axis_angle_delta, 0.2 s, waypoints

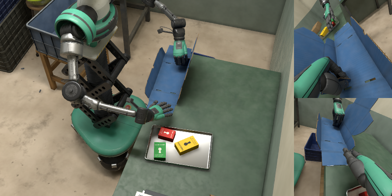R 464 -309 881, -18 16 -97, 44 90 6, 29, tips 55 104 74, 27 143 97, 5 153 102, -18 145 97, -39 120 88. L 454 97 888, 10 7 -99, -32 95 4, 0, tips 16 -38 124, 22 -50 126, 5 -50 125, -13 -49 121, -28 -48 109. Base. Camera 920 -1360 2409, -27 58 -77, 92 39 -3

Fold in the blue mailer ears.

right position: 0.0 0.0 0.0; gripper: 3.0; thumb: 0.1 0.1 0.0; index: 0.0 -0.1 0.0; middle: 0.0 0.0 0.0; ring: 0.0 -0.1 0.1; little: -0.1 0.3 -0.4
left position: -0.1 -0.8 -0.7; rotation: 0.15 -0.65 0.75 10.7; thumb: 0.3 -3.7 -2.0; index: -0.4 2.5 -1.3; middle: 0.0 0.9 -0.5; ring: 0.1 0.4 -0.2; little: 0.1 0.0 -0.1
base: 0.0 0.0 0.0
